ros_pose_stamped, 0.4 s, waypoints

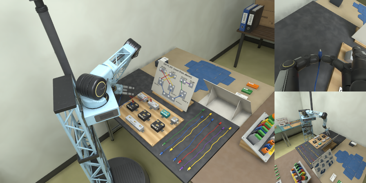R 330 584 76, 57 40 -72, 72 -67 19, 5, tips 0 -16 159, 30 107 171, 0 12 161, -30 108 170. Camera 99 -960 1393, 17 74 -66, 94 -32 -11
pose: {position: {x: 0.3303, y: 0.5842, z: 0.0756}, orientation: {x: -0.835, y: -0.404, z: -0.370, w: 0.063}}
gripper: {position: 0.0047}
thumb: {thumb_x: 0.0000, thumb_y: -0.0158, thumb_z: 0.1587}
index: {index_x: 0.0303, index_y: 0.1071, index_z: 0.1707}
middle: {middle_x: 0.0000, middle_y: 0.0122, middle_z: 0.1611}
ring: {ring_x: -0.0303, ring_y: 0.1076, ring_z: 0.1700}

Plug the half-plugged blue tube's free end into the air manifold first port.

pose: {position: {x: 0.3058, y: 0.5243, z: 0.1474}, orientation: {x: -0.806, y: -0.435, z: -0.373, w: -0.147}}
gripper: {position: 0.0000}
thumb: {thumb_x: 0.0000, thumb_y: -0.0017, thumb_z: 0.1497}
index: {index_x: 0.0303, index_y: 0.1041, index_z: 0.1723}
middle: {middle_x: 0.0000, middle_y: -0.0097, middle_z: 0.1461}
ring: {ring_x: -0.0303, ring_y: 0.0988, ring_z: 0.1752}
